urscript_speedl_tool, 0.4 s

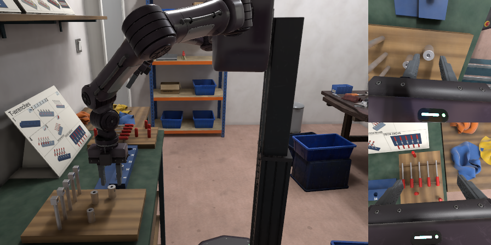R -257 293 1378, -57 82 -1, -2 0 100, 110. L -232 483 798, 0 100 0, 100 0 2, 39. Base. Camera 568, 0 34 94, 100 1 0

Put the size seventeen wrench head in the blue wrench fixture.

speedl(in_tool([0.000, 0.000, -0.001, 0.00, 0.00, 0.00]), a=5) # right
rq_move(0) # right
speedl(in_tool([0.004, -0.005, 0.046, 0.00, 0.00, 0.00]), a=5) # left
rq_move(164) # left
set_base([0.000, 0.000, 0.000])
